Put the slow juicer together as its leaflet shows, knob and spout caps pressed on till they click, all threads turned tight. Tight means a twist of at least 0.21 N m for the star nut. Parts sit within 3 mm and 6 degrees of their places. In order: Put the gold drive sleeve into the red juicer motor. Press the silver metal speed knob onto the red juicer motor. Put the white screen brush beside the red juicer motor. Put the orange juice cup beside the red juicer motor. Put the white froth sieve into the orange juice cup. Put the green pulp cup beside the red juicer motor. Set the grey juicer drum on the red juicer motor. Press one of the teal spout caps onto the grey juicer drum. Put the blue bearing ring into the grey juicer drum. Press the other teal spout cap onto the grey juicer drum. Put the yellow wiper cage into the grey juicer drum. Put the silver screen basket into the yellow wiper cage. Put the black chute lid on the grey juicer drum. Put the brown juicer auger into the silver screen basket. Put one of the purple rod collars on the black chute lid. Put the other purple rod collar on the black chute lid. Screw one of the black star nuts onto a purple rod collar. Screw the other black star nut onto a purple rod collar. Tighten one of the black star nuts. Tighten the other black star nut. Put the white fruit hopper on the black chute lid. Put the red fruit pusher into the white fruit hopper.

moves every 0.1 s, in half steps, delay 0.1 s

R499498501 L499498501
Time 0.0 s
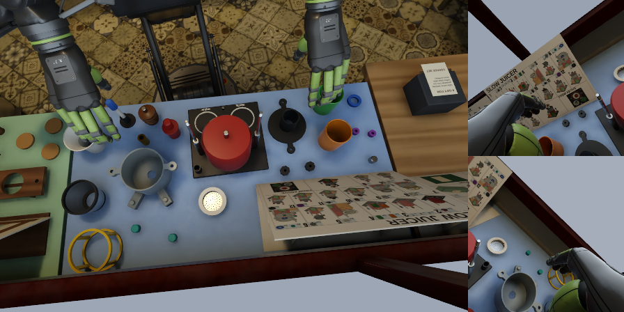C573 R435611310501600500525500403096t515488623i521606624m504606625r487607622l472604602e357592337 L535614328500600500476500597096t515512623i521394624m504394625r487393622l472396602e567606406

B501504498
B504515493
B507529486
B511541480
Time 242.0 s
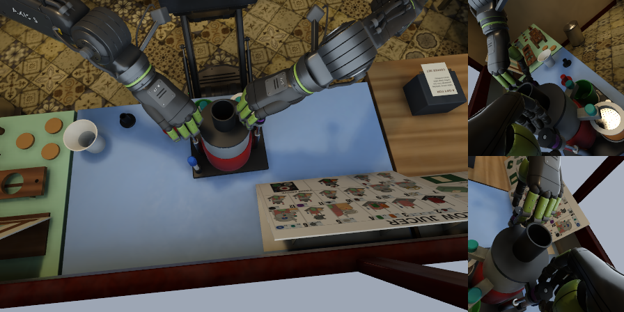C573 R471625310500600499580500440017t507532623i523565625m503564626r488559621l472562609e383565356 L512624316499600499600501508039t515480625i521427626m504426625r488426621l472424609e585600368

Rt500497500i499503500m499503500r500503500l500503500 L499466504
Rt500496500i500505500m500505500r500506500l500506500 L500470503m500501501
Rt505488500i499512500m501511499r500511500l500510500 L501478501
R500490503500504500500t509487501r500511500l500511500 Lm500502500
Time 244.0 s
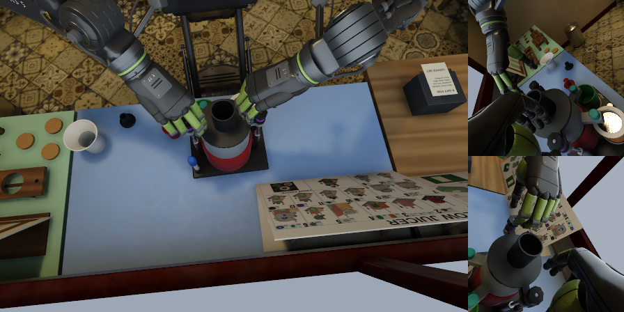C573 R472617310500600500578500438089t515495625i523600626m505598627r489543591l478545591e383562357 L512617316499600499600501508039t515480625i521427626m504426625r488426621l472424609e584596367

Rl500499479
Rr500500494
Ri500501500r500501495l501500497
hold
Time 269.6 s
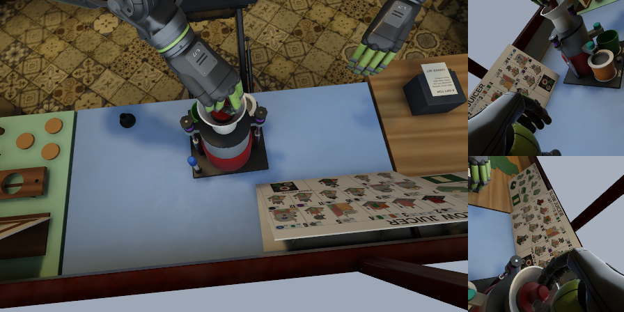C573 R492605312501600500582499443024t515527624i523565625m505565625r490543556l478542551e398561350 L572626350500600500555500584039t515480625i521427626m504426625r488426621l472424609e612599437

R480444506500502500500t500498500m501504500r500498507l501498506e494480516
R454466512500502500500i500501500e465488523
R427498517500504500500r500500504l500500503e439508525
R409520519r500500502l500500502e423522530
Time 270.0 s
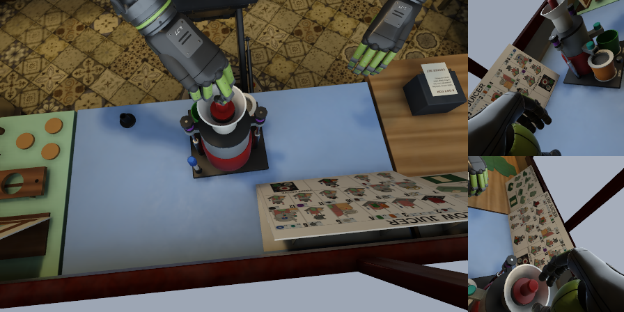C573 R486597314501600500581499442032t515524624i524570625m506570625r490541563l479539557e395558353 L572626350499600500555500584039t515480625i521427626m504426625r488426621l472424609e611598437

R403530519500504500500r500500502l500500502e418530536
R403532522e419534540
R405532523501504501500r500500502
R405532523501504501500
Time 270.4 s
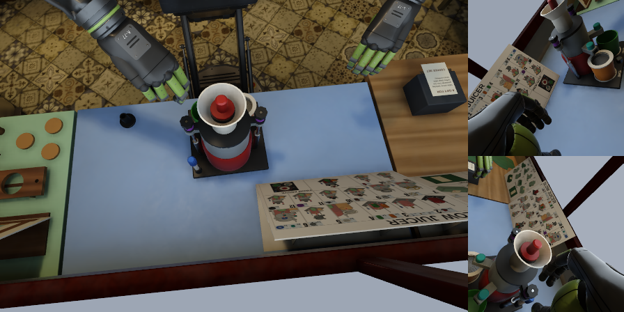C573 R465603318501600499580499439032t515524624i524570625m506570625r490541565l478539559e377564361 L572625350500600500555500584039t515480625i521427626m504426625r488426621l472424609e612599437

R403534522501504501500
R402534521501504501500
R405534521e437554562
R405534521500504503500e443552567
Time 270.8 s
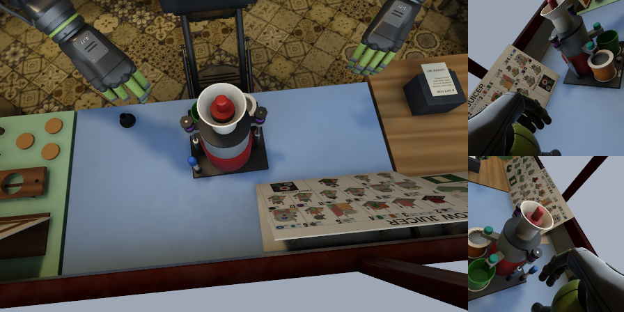C573 R444611322500600500578499437032t515524624i524570625m506570625r490541566l478539559e361575372 L572625350500600500555500584039t515480625i521427626m504426625r488426621l472424609e611599437

R405532521e450558568
R403532522501504501500e456560574
R406534522500504500500
R407532521500504500500
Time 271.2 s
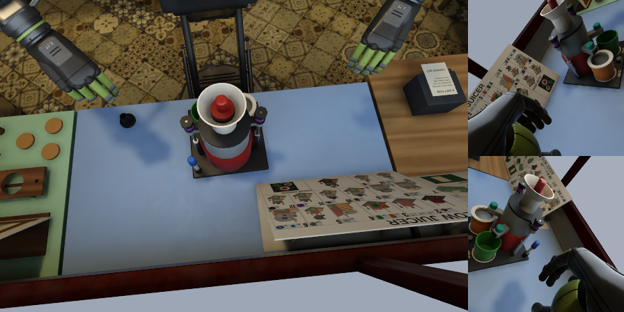C573 R423618327500600499575500434032t515524624i524570625m506570625r490541566l478539559e350588388 L572626350500600500555500584039t515480625i521427626m504426625r488426621l472424609e611599437

R412532519501504501500
R430524514
R454516509
R477506504
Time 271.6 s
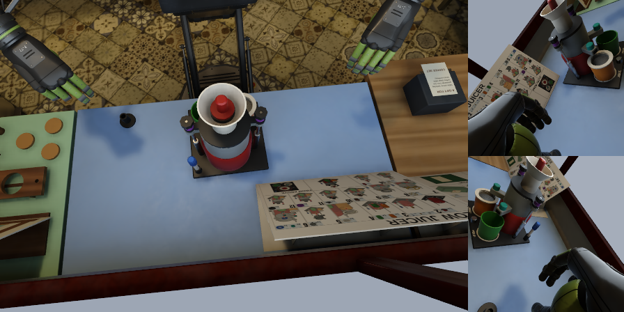C573 R406624330500600499574500433032t515524624i524570625m506570625r490541566l478539559e345601402 L572625350500600500555500584039t515480625i521427626m504426625r488426621l472424609e612599437

hold
hold
hold
R500500500
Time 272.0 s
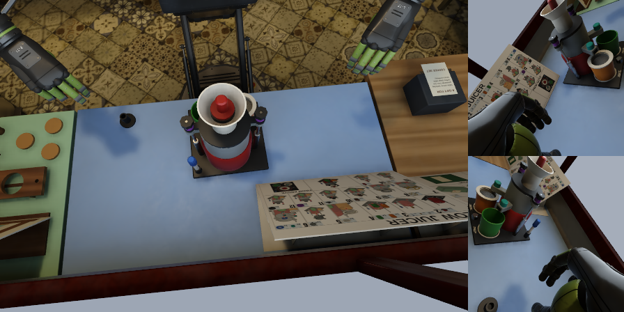C573 R404625331499600500574500433032t515524624i524570625m506570625r490541566l478539559e345603404 L572625350500600500555500584039t515480625i521427626m504426625r488426621l472424609e612599437

hold
R501500499
R503500497
hold
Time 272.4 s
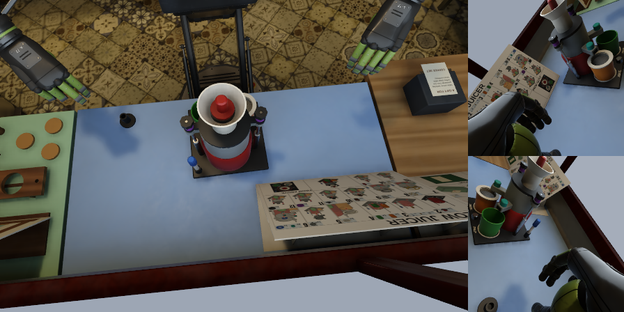C573 R404625330499600500574500433032t515524624i524570625m506570625r490541566l478539559e345602404 L572625350500600500555500584039t515480625i521427626m504426625r488426621l472424609e612599437

R500500500
hold
hold
hold
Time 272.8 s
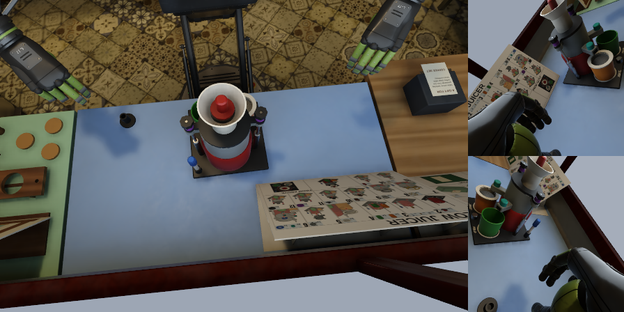C573 R404625330499600500574500433032t515524624i524570625m506570625r490541566l478539559e345602403 L572625350500600500555500584039t515480625i521427626m504426625r488426621l472424609e612599437

hold
hold
hold
hold
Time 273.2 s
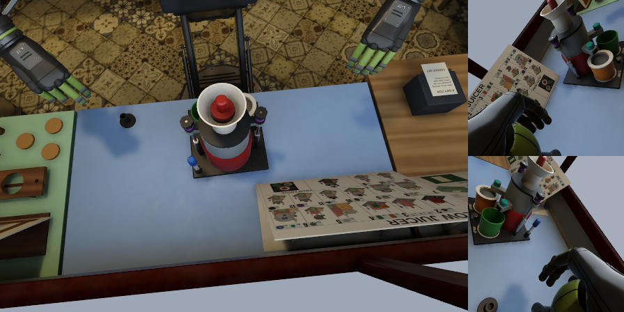C573 R404625330499600500574500433032t515524624i524570625m506570625r490541566l478539559e345602403 L572625350500600500555500584039t515480625i521427626m504426625r488426621l472424609e612599437

hold
hold
hold
hold
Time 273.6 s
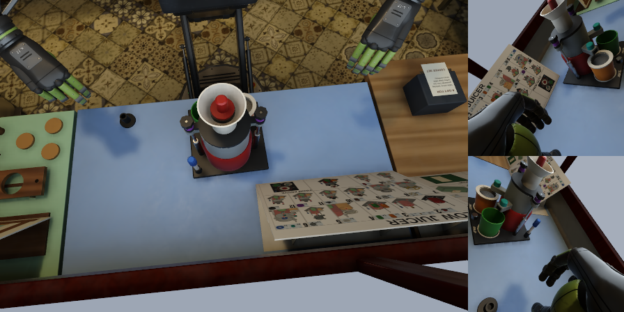C573 R404625330499600500574500433032t515524624i524570625m506570625r490541566l478539559e345602403 L572625350500600500555500584039t515480625i521427626m504426625r488426621l472424609e612599437

hold
hold
hold
hold
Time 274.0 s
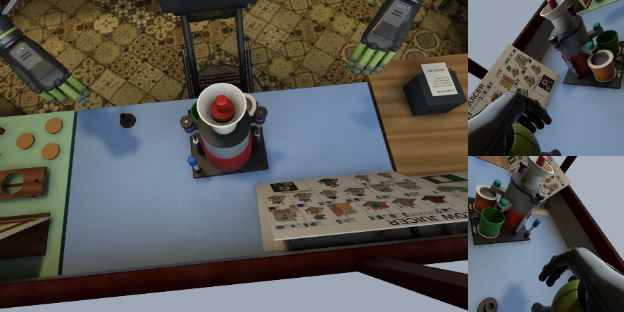C573 R404625330499600500574500433032t515524624i524570625m506570625r490541566l478539559e345602403 L572625350500600500555500584039t515480625i521427626m504426625r488426621l472424609e612599437

done
